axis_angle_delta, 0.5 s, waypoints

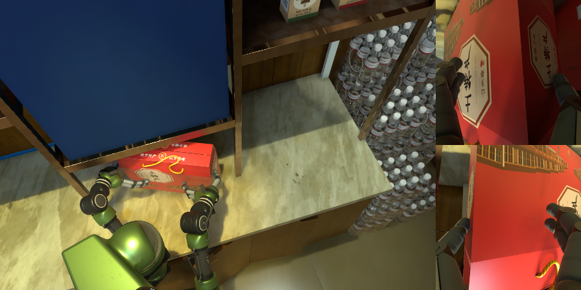R 379 447 235, 20 83 -53, -98 14 -14, 106, tips 0 -63 145, 12 60 146, -12 60 146. L 188 641 214, 86 14 -49, -5 98 20, 126, tips 0 74 145, 12 -71 147, -12 -71 147. Camera 171 -152 1571, 22 45 -86, 85 -52 -5

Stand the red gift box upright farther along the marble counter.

right position: 2.6 -20.4 0.2; rotation: -0.03 0.01 -1.00 15.9; gripper: 9.0; thumb: 0.0 3.2 0.2; index: 0.0 0.0 0.0; middle: 0.0 0.0 0.0
left position: 11.7 -16.1 0.0; rotation: -0.01 -0.21 -0.98 35.6; gripper: 11.3; thumb: 0.0 -3.5 0.7; index: 0.0 0.0 0.0; middle: 0.0 0.0 0.0
